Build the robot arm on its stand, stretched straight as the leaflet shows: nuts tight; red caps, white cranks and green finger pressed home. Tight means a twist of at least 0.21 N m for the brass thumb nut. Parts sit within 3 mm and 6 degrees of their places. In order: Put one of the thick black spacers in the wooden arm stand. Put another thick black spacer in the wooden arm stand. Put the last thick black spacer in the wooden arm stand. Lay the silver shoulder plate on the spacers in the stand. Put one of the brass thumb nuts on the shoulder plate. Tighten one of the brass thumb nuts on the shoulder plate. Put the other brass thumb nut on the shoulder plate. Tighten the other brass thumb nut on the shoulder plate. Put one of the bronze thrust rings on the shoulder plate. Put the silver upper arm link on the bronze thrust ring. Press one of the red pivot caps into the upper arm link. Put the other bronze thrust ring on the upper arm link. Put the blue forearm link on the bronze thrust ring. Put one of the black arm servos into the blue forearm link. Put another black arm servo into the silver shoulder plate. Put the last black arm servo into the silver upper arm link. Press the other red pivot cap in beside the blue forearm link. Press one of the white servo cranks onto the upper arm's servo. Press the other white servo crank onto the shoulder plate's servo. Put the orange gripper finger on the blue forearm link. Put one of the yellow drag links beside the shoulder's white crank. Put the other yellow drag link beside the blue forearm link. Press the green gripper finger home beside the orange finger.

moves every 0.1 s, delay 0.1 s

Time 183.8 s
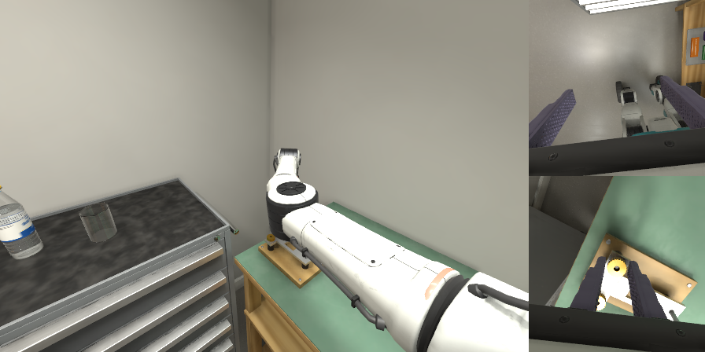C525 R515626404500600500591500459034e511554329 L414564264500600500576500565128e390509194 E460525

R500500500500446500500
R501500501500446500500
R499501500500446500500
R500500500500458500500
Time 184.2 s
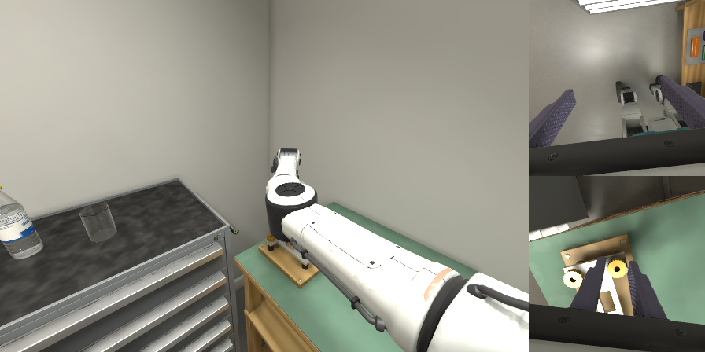C525 R515626404500600500592500538034e510554329 L414564264500600500576500565128e390509194 E460525

R500500500500480500500
R500500500500495500500
R500500500
R500500500500500500466
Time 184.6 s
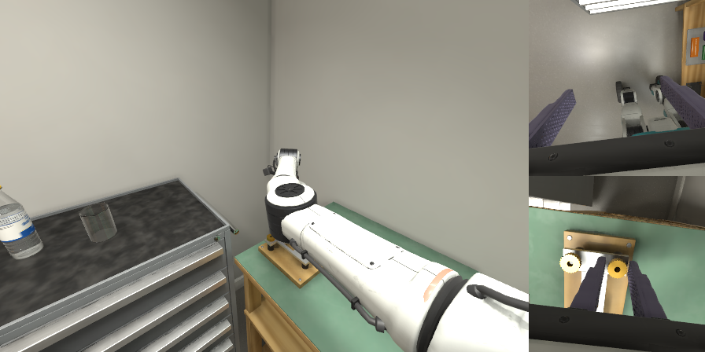C525 R515626404500600500578500563034e510554329 L414564264500600500576500565128e390509194 E460525

hold
hold
hold
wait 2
R500500499500511500500
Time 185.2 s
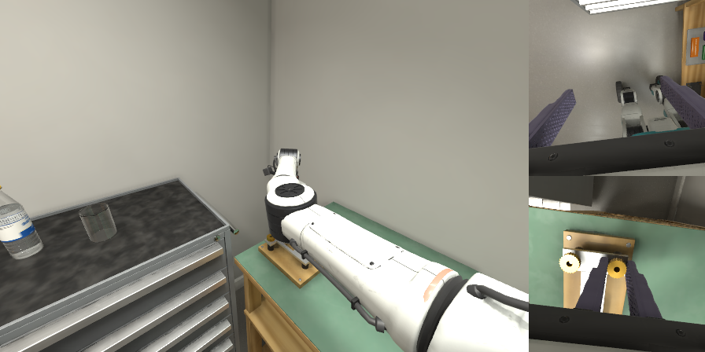C525 R515626404500600500578500563027e510554329 L414564264500600500576500565128e390509194 E460525

R500500499500530500500
R500500499500544500500
R500500499500548500500
R499500499500549501500
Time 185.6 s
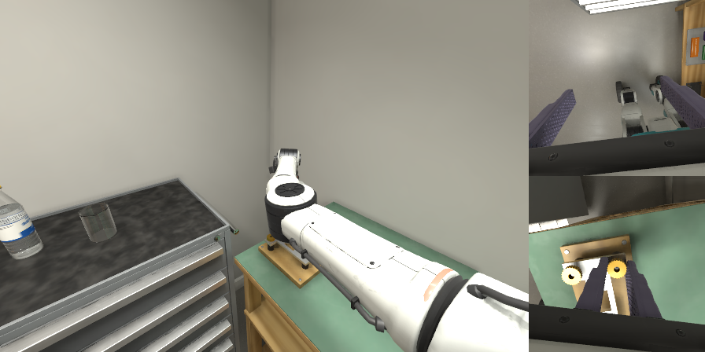C525 R515626404500600500596500529027e510554329 L414564264500600500576500565128e390509194 E460525

R499500499500549501500
R500500499500549500500
R500500499500549500500
R500500499500549500500
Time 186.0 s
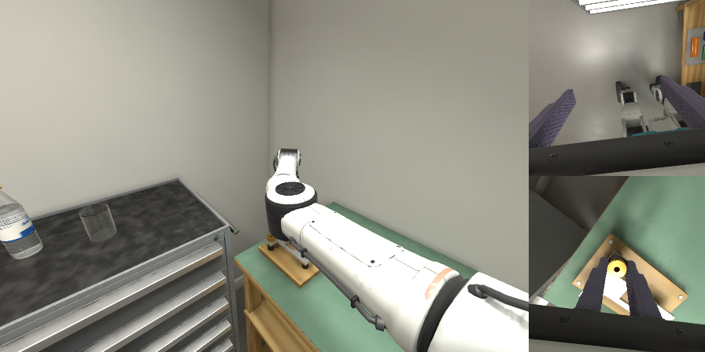C525 R515626404500600500590500457027e510554329 L414564264500600500576500565128e390509194 E460525

R500500499500549500500
R500500499500548501500
R500500499500548501500
R500500499500549500500
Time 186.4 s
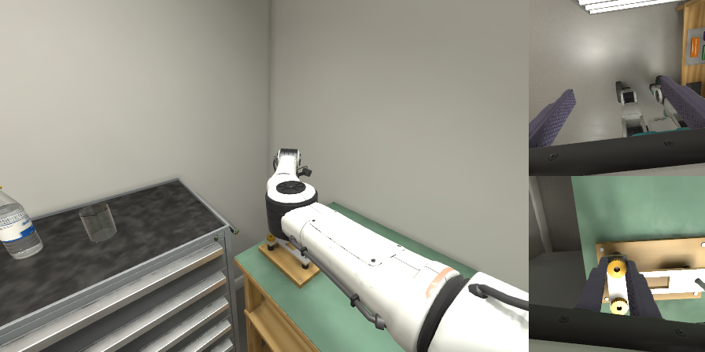C525 R515626404500600500547500412027e510553329 L414564264500600500576500565128e390509194 E460525

R500500499500549500500
R500500499500549500500
R500500499500549500500
R500500499500539500500
